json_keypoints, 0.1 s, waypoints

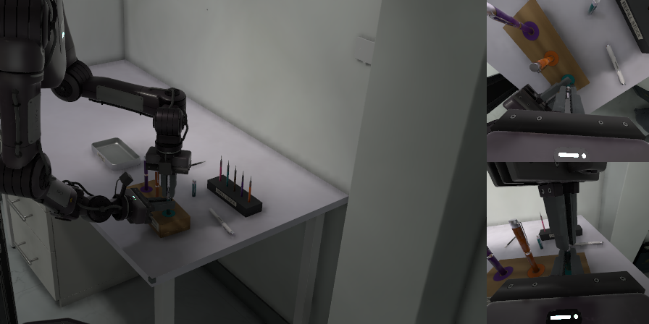R 374 29 75, 92 33 -21, 34 -94 -1, 9. L 373 28 111, 0 1 -100, 94 -34 0, 9. Base. Camera 204 -1387 998, 22 85 -48, 97 -22 6
{"right": {"points": [263.9, -10.8, 99.4, 369.4, 42.8, 74.6, 379.3, 15.0, 74.4]}, "left": {"points": [373.4, 27.6, 231.3, 386.8, 23.5, 111.3, 360.0, 33.2, 111.4]}, "base": [0.0, 0.0, 0.000]}

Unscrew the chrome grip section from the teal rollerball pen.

{"right": {"points": [263.3, -9.6, 100.6, 370.3, 39.7, 75.5, 377.0, 20.7, 75.1]}, "left": {"points": [373.5, 28.2, 231.7, 382.3, 32.6, 111.6, 364.4, 23.7, 111.7]}, "base": [-0.1, -0.2, 0.000]}
